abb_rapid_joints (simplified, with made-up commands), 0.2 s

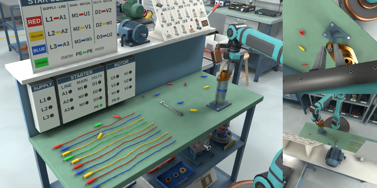R joints 15 -13 102 0 91 -69, 501 -122 202, 0 0 -100, -80 60 0, 20. Base. Camera -304 1097 811, 70 -53 -48, -60 -80 2
MoveAbsJ [15.4,-13.4,102.1,-0.1,91.0,-68.9], v10, fine, tool0;
g_MoveTo 20.0;
Set_base [0.0,0.0,0.0];

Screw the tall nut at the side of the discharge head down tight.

MoveAbsJ [15.4,-13.3,102.0,0.0,91.0,-88.4], v10, fine, tool0;
Set_base [0.1,0.0,0.0];
